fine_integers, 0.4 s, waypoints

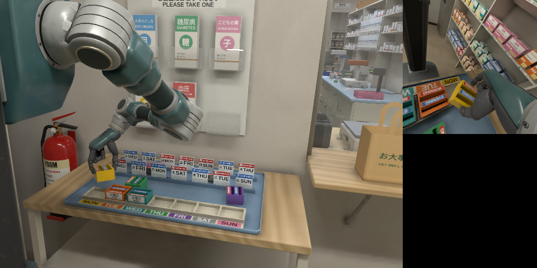R 434 51 100, -9 -6 -99, -63 77 1, 35, tips 15 12 124, 15 79 125, 6 45 63, -10 42 56, -22 42 51. Base. Camera -476 -450 527, 94 17 -28, 19 -98 3
43393,5087,10011,10207,-28610,327,3509,1497,1205,12440,1471,7946,12526,618,4484,6269,-1011,4247,5597,-2182,4161,5080,0,0,0

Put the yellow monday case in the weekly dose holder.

41474,5494,9261,16903,-25176,982,1962,1614,3028,12237,1704,6073,12236,618,4486,6260,-1059,4201,5647,-2113,4079,5143,-11,-10,1
